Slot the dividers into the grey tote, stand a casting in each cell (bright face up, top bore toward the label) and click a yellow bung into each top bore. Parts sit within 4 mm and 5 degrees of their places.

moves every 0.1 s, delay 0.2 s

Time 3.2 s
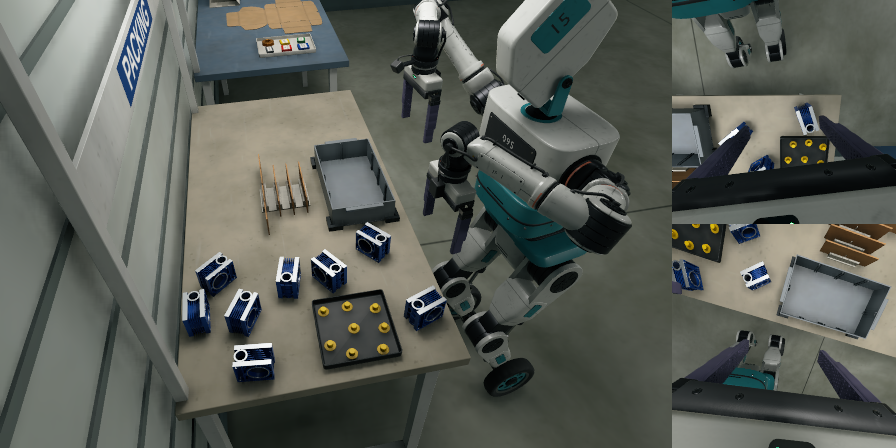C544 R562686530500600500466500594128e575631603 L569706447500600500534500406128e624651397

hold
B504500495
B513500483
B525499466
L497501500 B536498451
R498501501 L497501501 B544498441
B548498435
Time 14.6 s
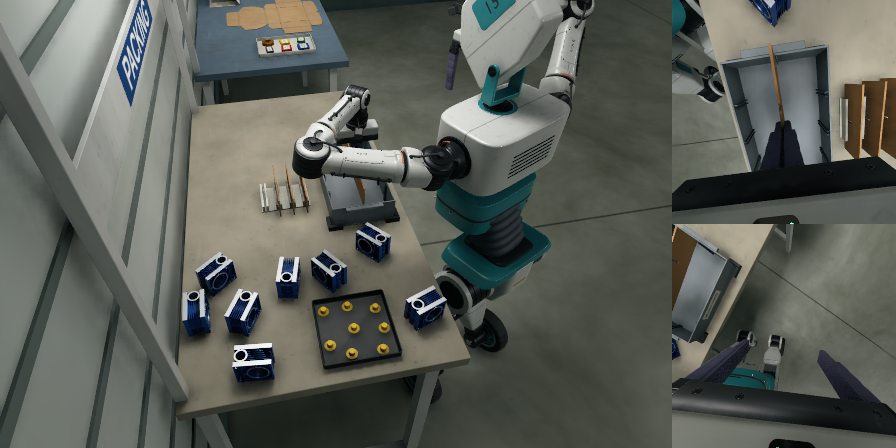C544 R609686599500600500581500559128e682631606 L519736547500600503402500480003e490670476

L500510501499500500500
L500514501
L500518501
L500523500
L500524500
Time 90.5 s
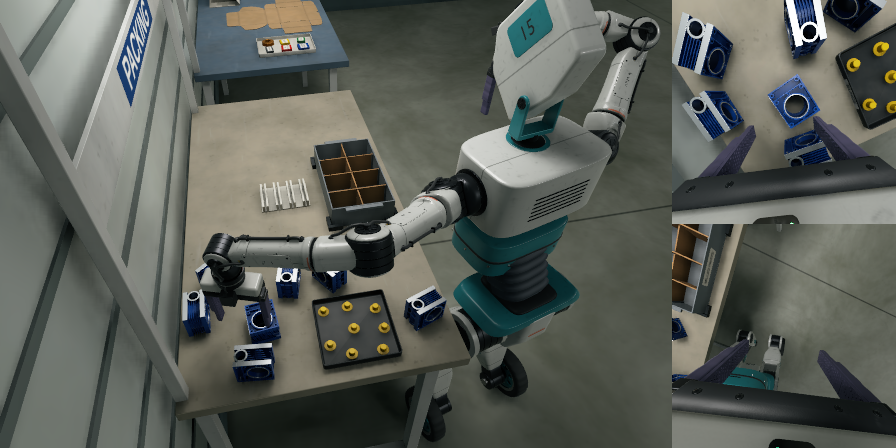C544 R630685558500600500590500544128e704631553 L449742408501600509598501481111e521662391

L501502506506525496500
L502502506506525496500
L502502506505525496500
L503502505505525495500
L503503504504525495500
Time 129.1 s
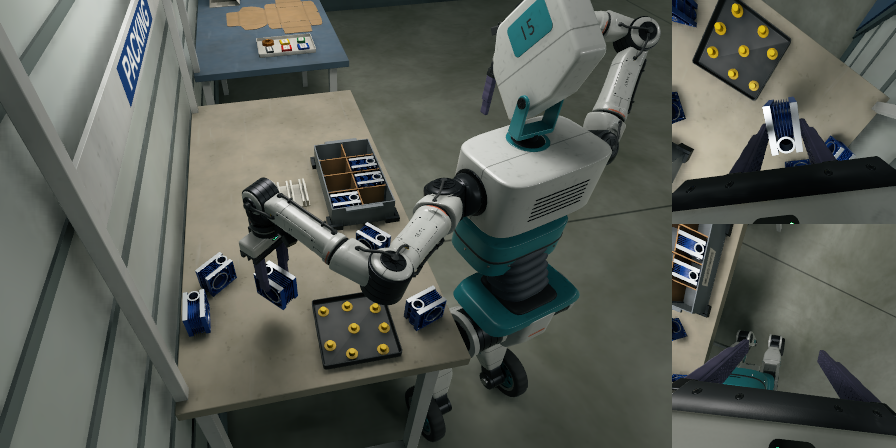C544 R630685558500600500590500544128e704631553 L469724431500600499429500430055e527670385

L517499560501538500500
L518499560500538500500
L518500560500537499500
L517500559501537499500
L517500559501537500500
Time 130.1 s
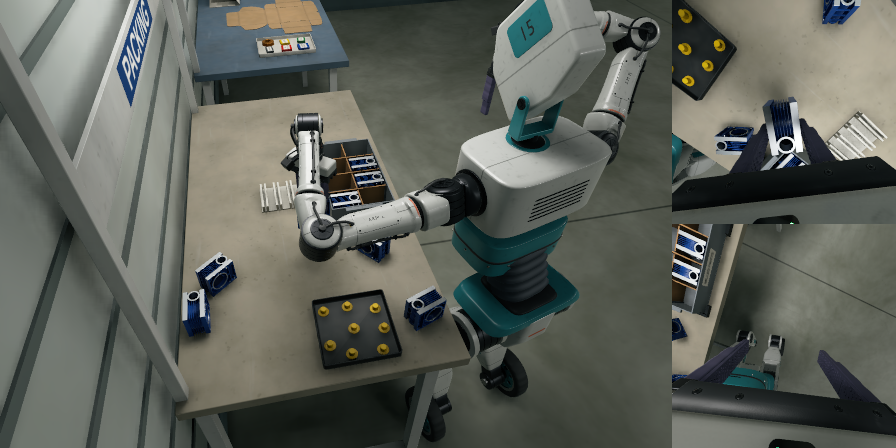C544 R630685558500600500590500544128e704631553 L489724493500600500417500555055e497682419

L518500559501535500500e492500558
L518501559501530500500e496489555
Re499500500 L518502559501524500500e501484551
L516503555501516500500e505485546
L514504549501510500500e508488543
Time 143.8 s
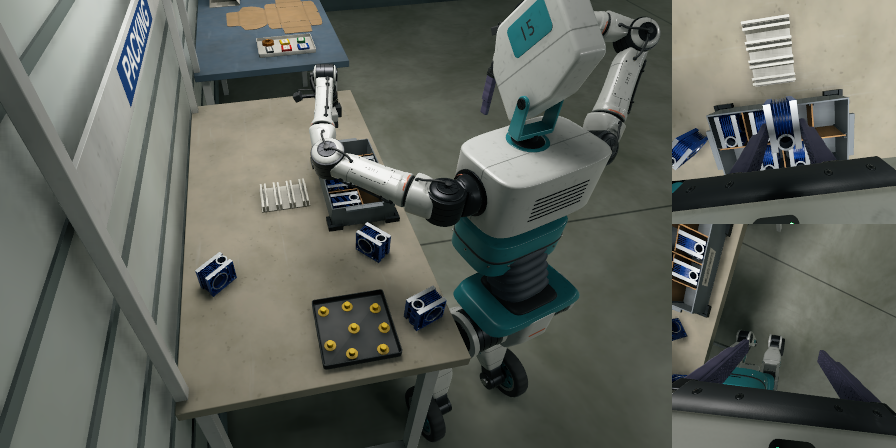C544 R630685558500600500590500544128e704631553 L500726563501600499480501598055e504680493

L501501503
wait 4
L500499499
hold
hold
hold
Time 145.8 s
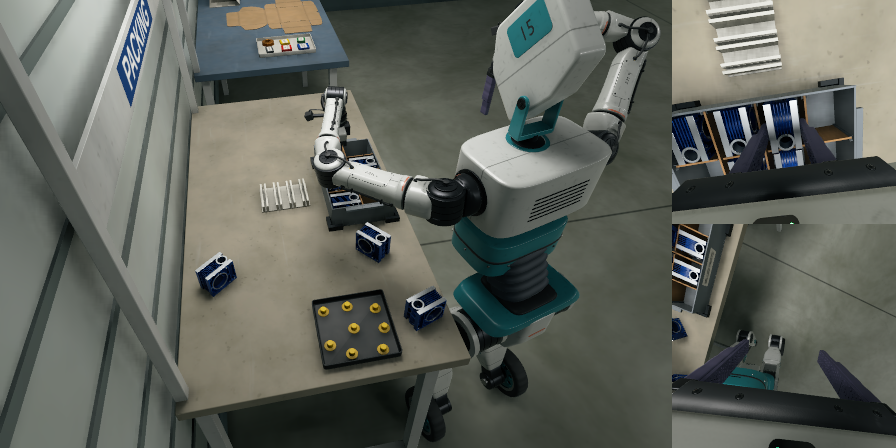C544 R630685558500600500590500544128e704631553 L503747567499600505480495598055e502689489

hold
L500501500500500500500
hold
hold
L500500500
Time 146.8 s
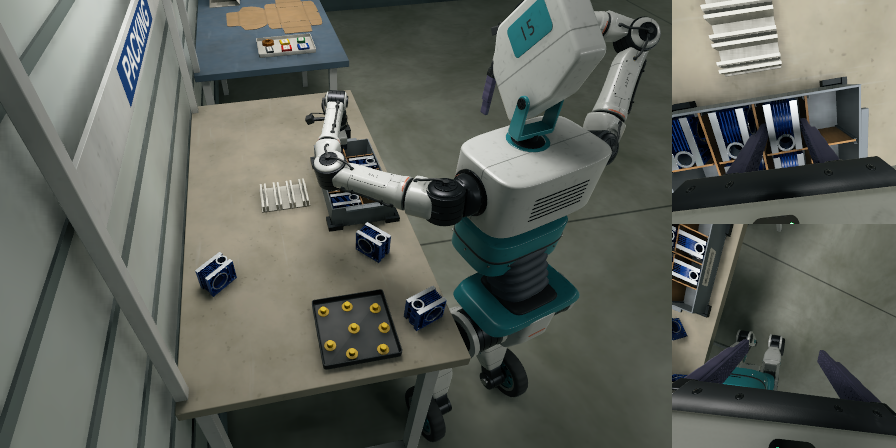C544 R630685558500600500590500544128e704631553 L503749567498600505481494598060e502690489

L499464499500500500520e500481502
L493469490
L484480478500499500500
L475490465500497500500
L469494457500496500500
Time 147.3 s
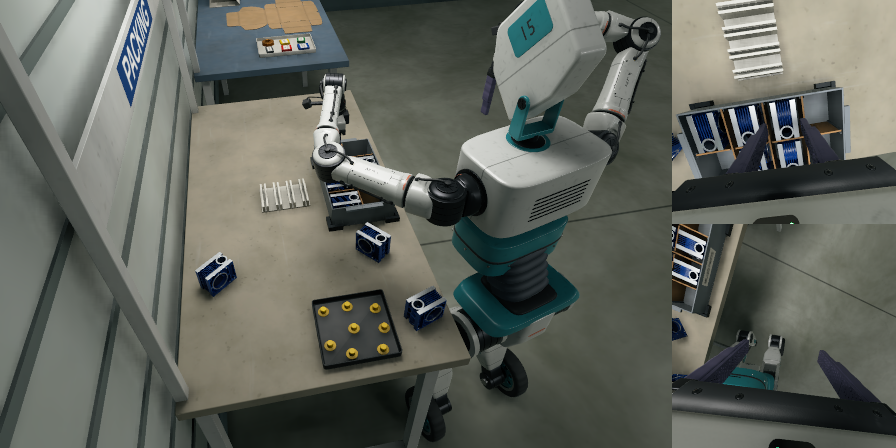C544 R630685558500600500590500544128e704631553 L500733563498600506480494598075e499683486

L466497452499493499500
L465498451498491499500
L465499451498490499500e491499458
L466499451499489499500e494498459
L465499450499489500500e497498460
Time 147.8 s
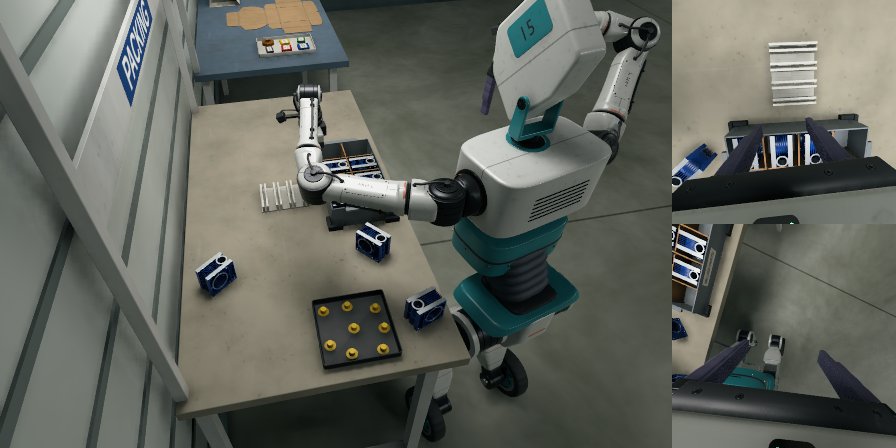C544 R630685558500600500590500544128e704631553 L483731540498600505469495595080e493684467

L465500451498490500500e499500463
L465500451498490499500e502499467
L465500451499489499500
L465500451499489500500
L466500451499489500500
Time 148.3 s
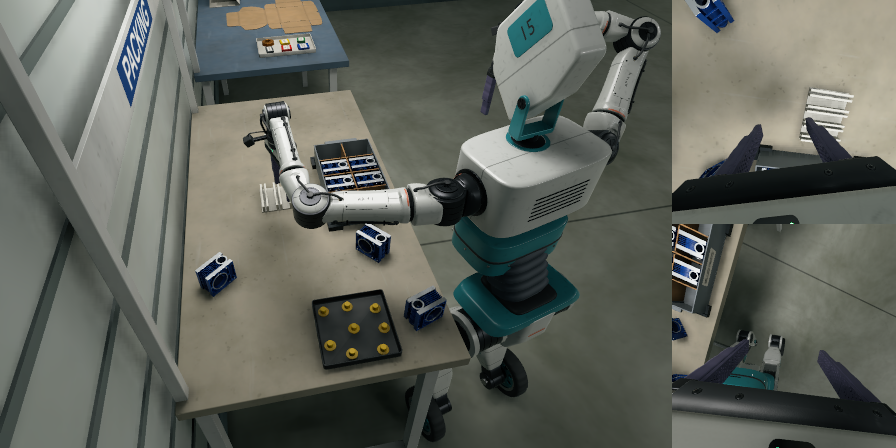C544 R630685558500600500590500544128e704631553 L463730513499600503450497587080e491683446

L465500451499489500500
L465501451499489500500
L465502451499489500500
L465502451499490500500
L465503452499491500500
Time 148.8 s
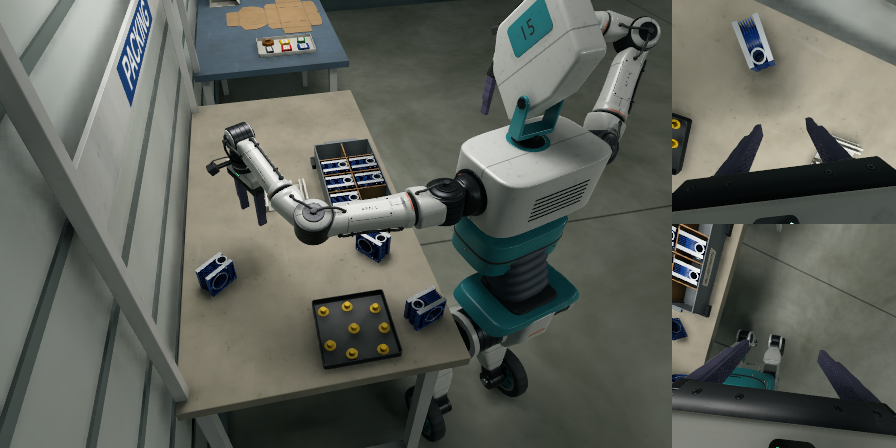C544 R630685558500600500590500544128e704631553 L441731484499600502431498573080e493683431

L466505453499492500500
L468509456499494500500
L471512461499496501500
L479513473499498501500
L488513485
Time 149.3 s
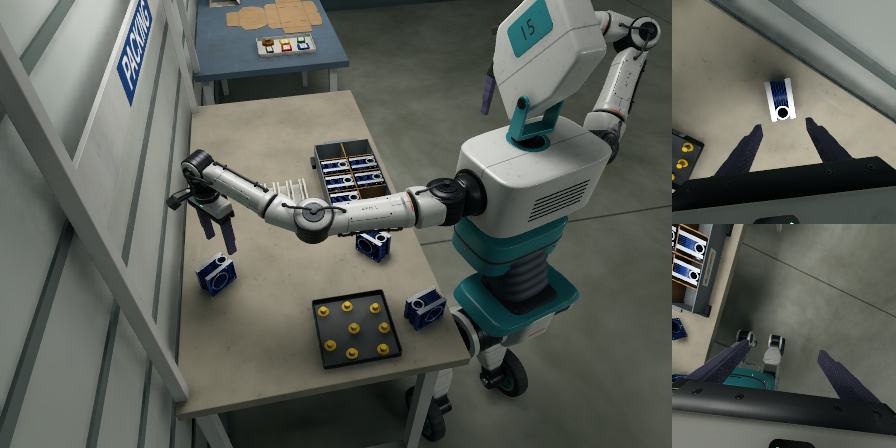C544 R630685558500600500590500544128e704631553 L424734461501600501422500563080e492682433

L494508495
L497503499
hold
hold
hold
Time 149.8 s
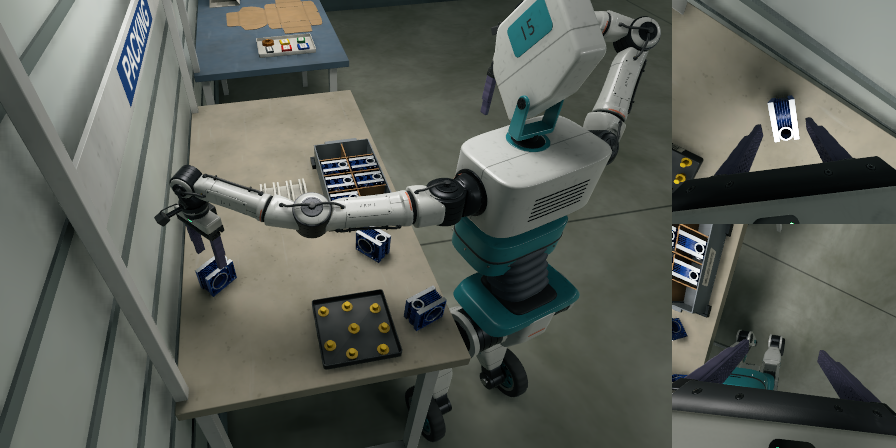C544 R630685558500600500590500544128e704631553 L419739455501600500422500562080e491682437

hold
L500500501
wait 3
L500510501
L501521502500499500500
L501525501
L500523500
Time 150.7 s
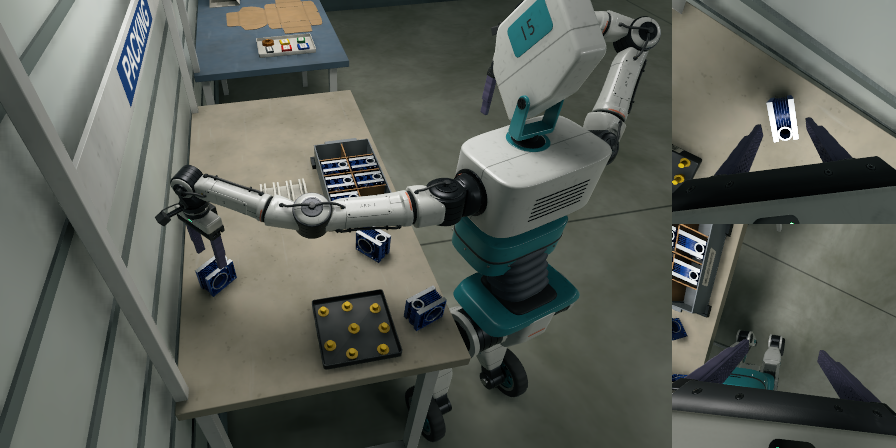C544 R630685558500600500590500544128e704631553 L419740455500600500422500563080e491683437

L500517500
L500510500500500500460
L500504500500500500460
L500501500500500500460
hold
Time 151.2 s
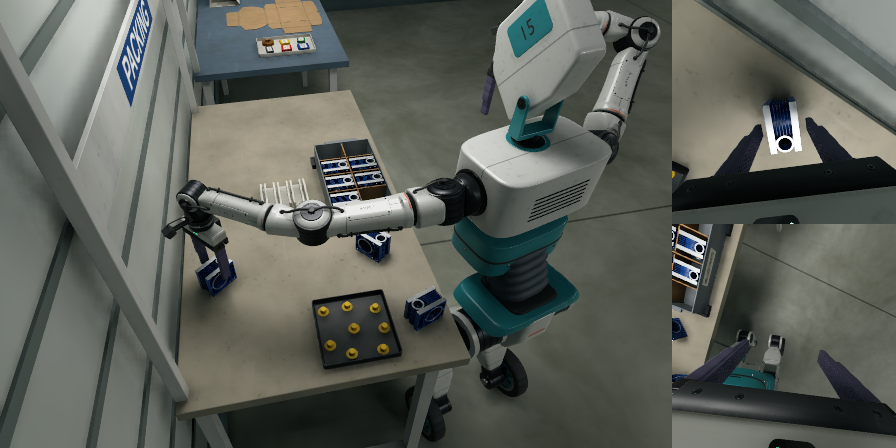C544 R630685558500600500590500544128e704631553 L420751455500600500421500562080e492687435

hold
L500499500500500500460
L500498500500500500490
L500491500500500500490
L502482502500500500490
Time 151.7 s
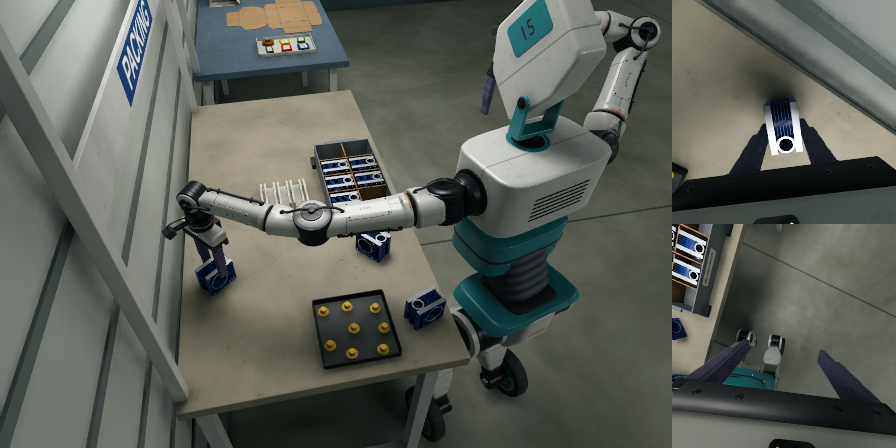C544 R630685558500600500590500544128e704631553 L420751456500600500421500562055e492686435

L506469508500501500500e501489495
L511459515500502500500
L520458528500503500500
L527464538500505500500
L532473545500507500500
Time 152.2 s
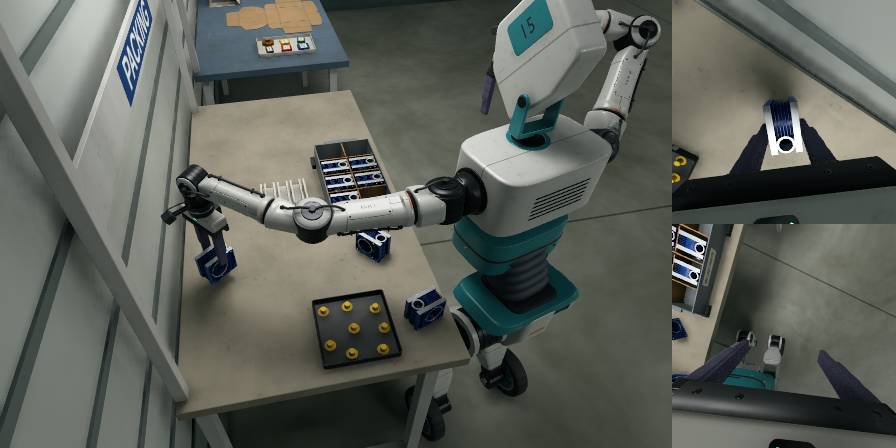C544 R630685558500600500590500544128e704630553 L423736460500600500423500563055e492682433

L535482549500507499500
L537489552500508499500
Re500501500 L537493553501509499500e497498513
L538496552501509499500
L537498553501509499500
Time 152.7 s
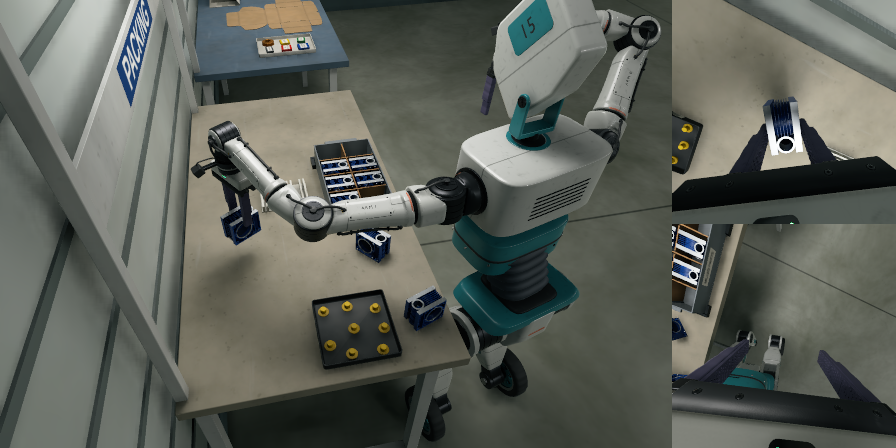C544 R630685558500600500590500544128e704630553 L440725483499600499430500572055e492682434

L537500553500509499500
L537500553500509499500
Re500501500 L537499552500509500500e499498533
L537499552501508500500e500497536
L537499552501508500500e502498539
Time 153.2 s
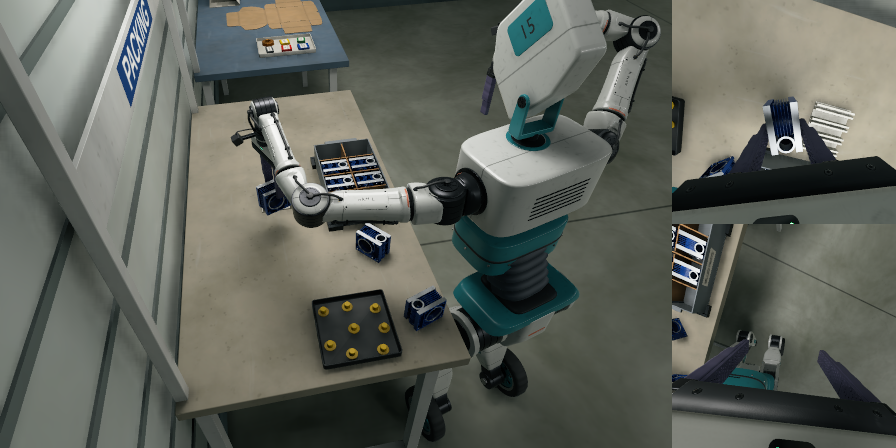C544 R630685558500600500590500544128e704631553 L461724511500600499444500583055e490682447

L537500552500509499500e506498540
L536500552500509499500
L536499551501508500500e511495543
L537498551501508500500e514488541
L536499551501509500500
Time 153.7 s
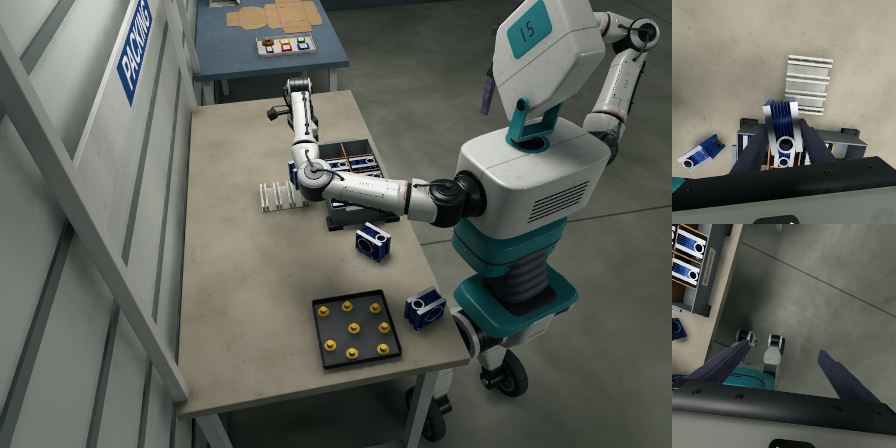C544 R630686558500600500590500544128e704632553 L482725540501600499458501591055e493681470

L536500552501509500500
L536502552500508501500
L536500552501507501500
L536500550501506501500
L531502544501504501500
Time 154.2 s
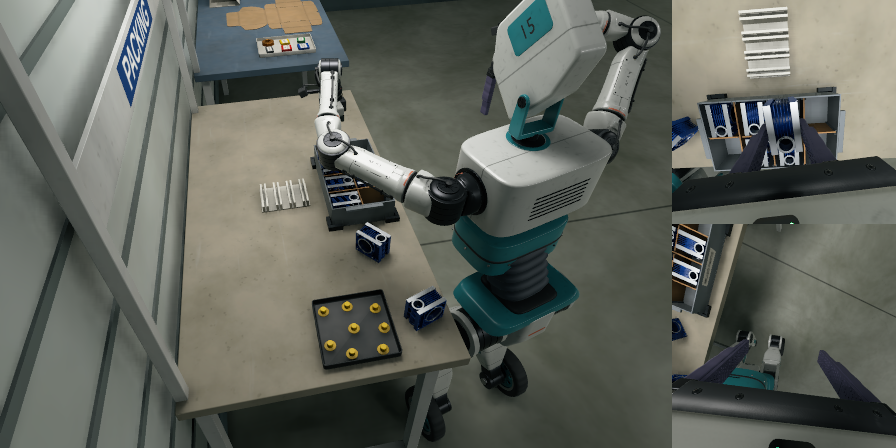C544 R630686558500600500590500544128e704631553 L503725568501600499473501596055e506677496

L526503538501502500500
L519503530501501500500
L513503520
L507503514e542496518
L505503508e545495516
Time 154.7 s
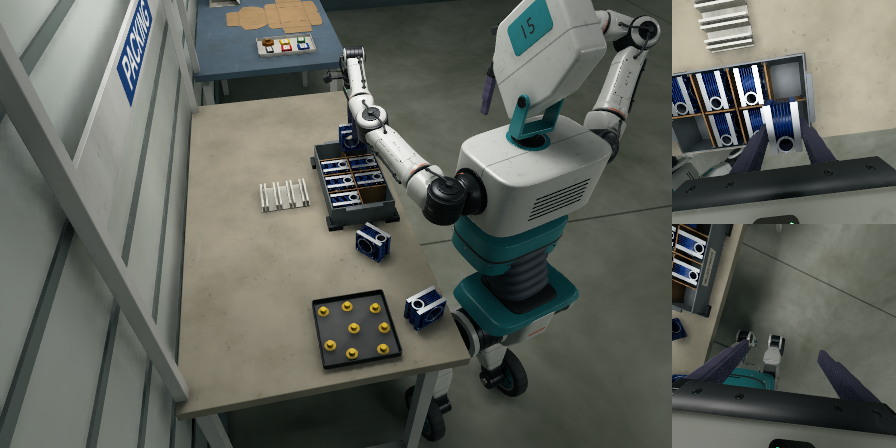C544 R630685558500600500590500544128e704631553 L520726590501600499480501598055e532673518

L505504501e528498508
Le511498502
hold
hold
hold
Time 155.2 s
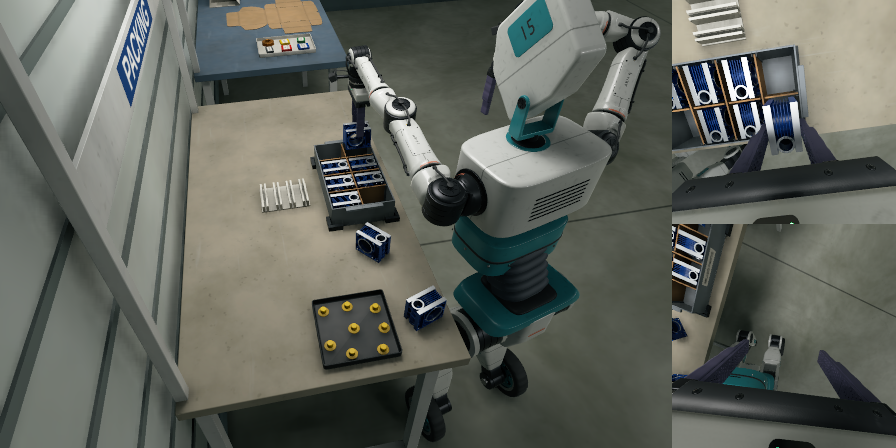C544 R630685558500600500590500544128e704631553 L523728594500600500480500598055e548671524

L501504501e489504497
L502510502e479509494
L501517501e480513496
L500522501e484515496
L501529501e485517495
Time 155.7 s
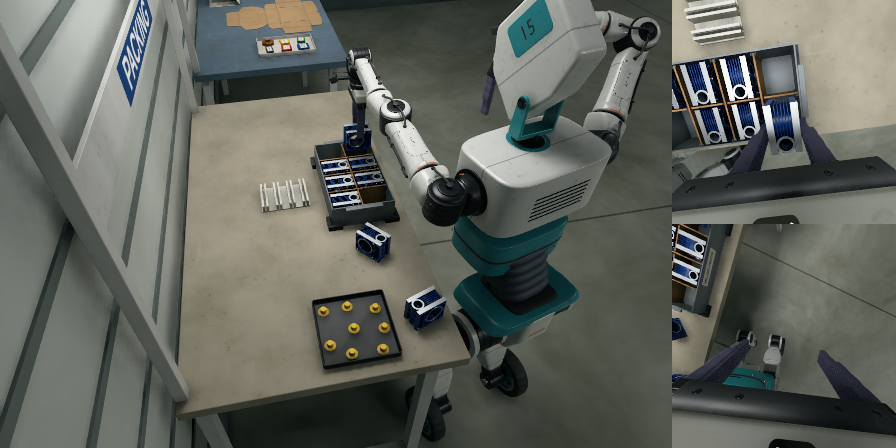C544 R630685558500600500590500544128e704631553 L523731594500600500480500598055e542675522

L501533500
L500531499
L500524500
L500515500
L500508500500500501510
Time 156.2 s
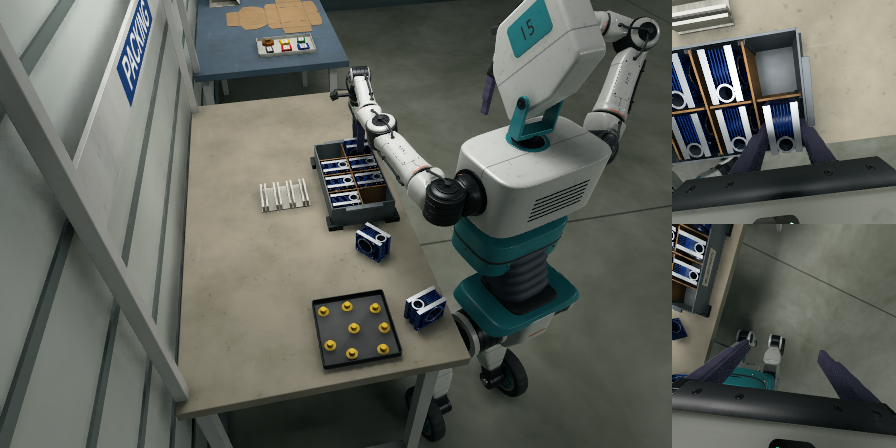C544 R630685558500600500590500544128e704631553 L523746594500600500480500598055e536683520

L500503500500500501505
hold
hold
hold
hold
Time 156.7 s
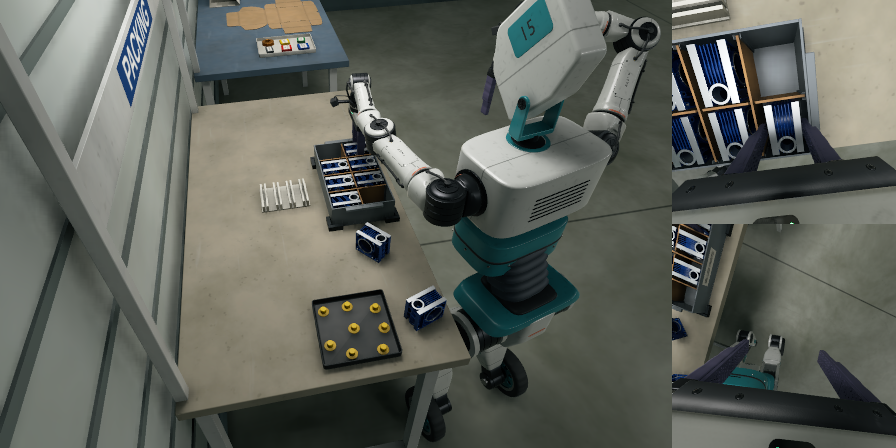C544 R630685558500600500590500544128e704631553 L523750594500600500480500598063e535685520

hold
hold
hold
L500495500
L500487500
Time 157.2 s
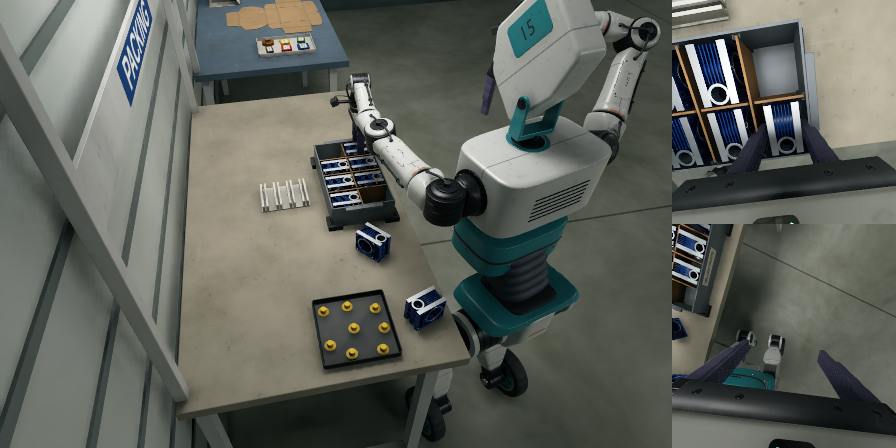C544 R630685558500600500590500544128e704631553 L523750594500600500480500598060e536685520

L500476501
L501471500
L503476494
L503485486
L505491480
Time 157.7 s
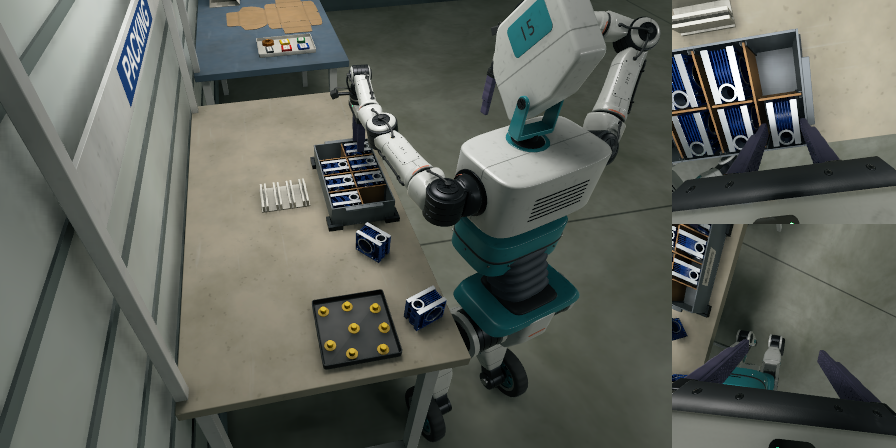C544 R630685558500600500590500544128e704631553 L524740594499600500480500598060e534680519

L509495473
L512497467
L512500462e468507472
L513502459e471506470
L513506461
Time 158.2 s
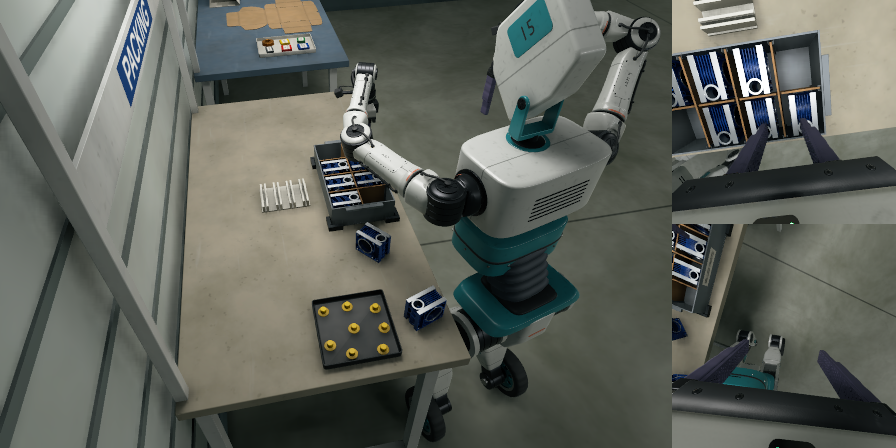C544 R630685558500600500590500544128e704631553 L527736582499600501480499598060e517683508

L510509471
L506509483
L503506493
L501502498499500499500
hold
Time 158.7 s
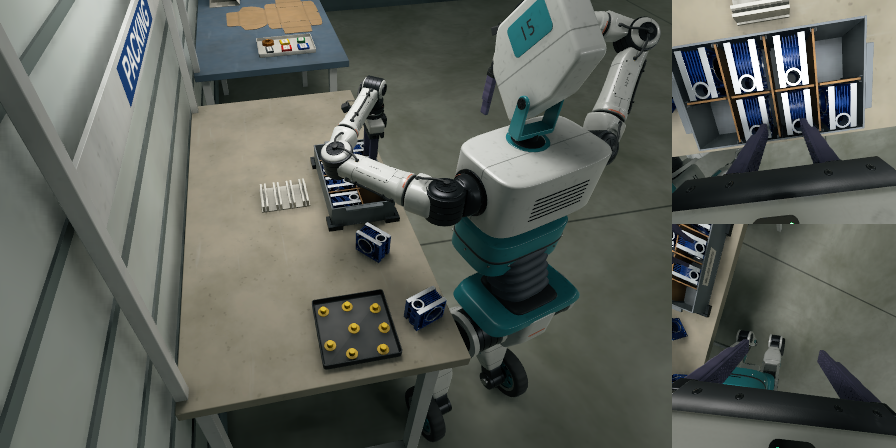C544 R630685558500600500590500544128e704631553 L532739565499600501480499598060e506687496

hold
B498500503
B492500514
B483500530
B473499546
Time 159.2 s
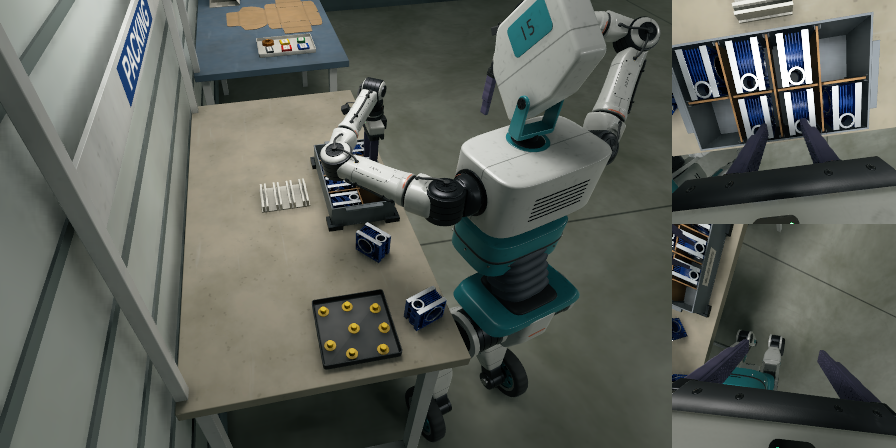C544 R630685558500600500589500545128e704631553 L532740564500600500479500598060e506688495

R499499498 L499499498 B466498558
B463498565
B463498566
L500500500 B464498562
B468498554
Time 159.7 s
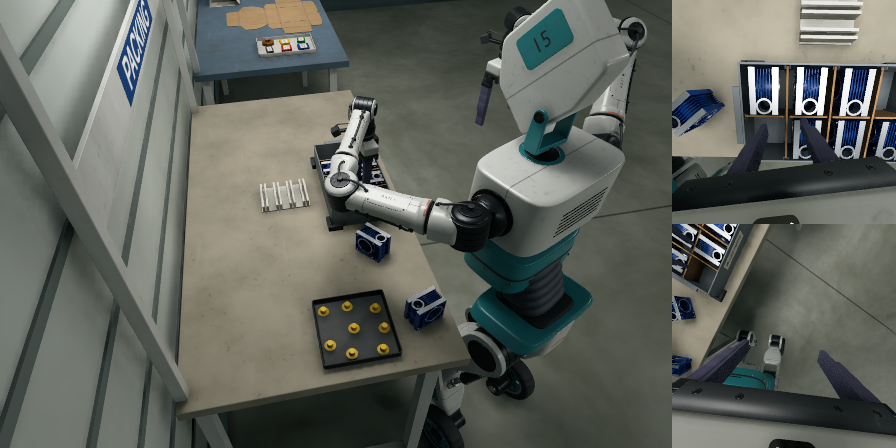C544 R619685542500600500578500562128e691631552 L523740527500600500460500592060e512688450

B476498543
B485499528
L500501502 B494500512
R500501502 L500501502 B500500506
B502500512
